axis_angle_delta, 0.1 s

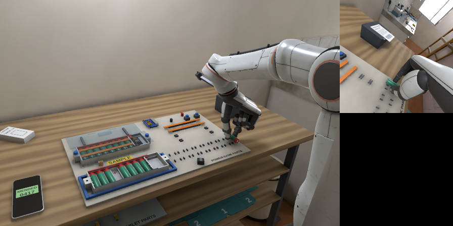R 551 -63 859, -1 5 -100, 26 -96 -5, 1, tips 22 51 177, 23 84 178, 9 63 90, -15 60 80, -31 59 72. Base. Camera -213 385 1360, 86 -23 -45, -24 -97 4

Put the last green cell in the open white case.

position: 0.0 0.0 1.2; rotation: 0.09 0.64 0.77 0.1; gripper: 0.0; thumb: 0.1 0.9 -0.3; index: 0.1 -1.0 -0.3; middle: 0.0 0.0 0.0; ring: 0.0 0.0 0.0; little: 0.1 0.0 0.0
base: 0.0 0.0 0.0
